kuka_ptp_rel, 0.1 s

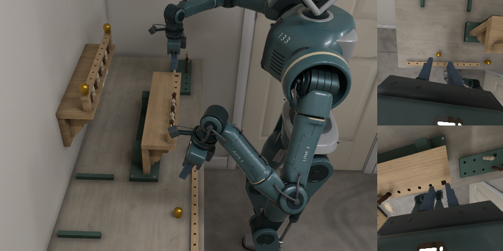R joints 76 51 -77 103 82 -93 50, 461 -239 221, 1 1 -100, 1 -100 -1, 26. L joints 10 35 9 129 44 -115 9, 397 329 223, 35 -5 -94, -17 -99 0, 36. Torso joints 484. Base. Camera 376 1169 1094, 1 -77 -64, -100 -3 2

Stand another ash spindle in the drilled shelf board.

R: PTP_REL {A1 -1.26, A2 2.55, A3 0.12, A4 -1.17, A5 -0.38, A6 1.48, A7 -3.63}
L: PTP_REL {A1 0.00, A2 0.00, A3 0.00, A4 0.05, A5 0.00, A6 -0.03, A7 0.03}
